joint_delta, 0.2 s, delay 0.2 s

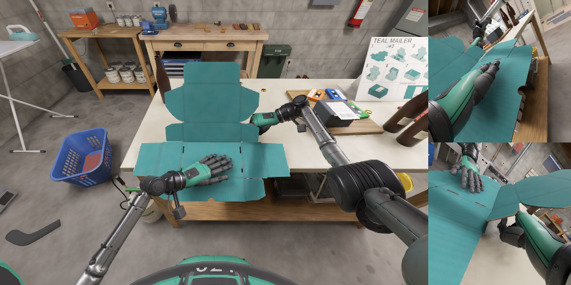R joints 51 17 -18 43 80 -89 -89, 568 -155 900, 0 31 -95, 4 95 31, 0, tips 32 83 87, 26 148 91, 6 40 64, -10 38 59, -21 37 55. L joints -8 17 -19 115 49 -51 -40, 376 11 854, 16 -35 -92, -54 75 -38, 32, tips 55 -104 74, 27 -144 97, 4 -157 98, -18 -150 91, -42 -127 78. Torso joints 329. Base. Head 0 45. Camera 100 0 1385, 67 0 -74, 0 -100 0

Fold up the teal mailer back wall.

R509499495493499491496500t501500500i504491511m500500500r500500500l501500500 L522492492477467452542484t501499500i500501501m499513511r498522521l500508510 B500500500
